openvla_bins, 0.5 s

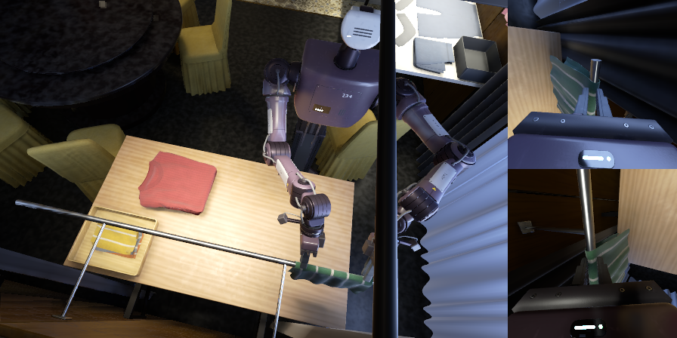R 156 290 925, -9 89 45, 14 -44 89, 16. L 349 328 915, -25 88 39, -13 37 -92, 14. Base. Camera 2265, 4 -45 -89

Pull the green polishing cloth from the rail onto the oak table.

128 127 128 129 128 128 23 128 128 128 128 129 127 15 128 128 128
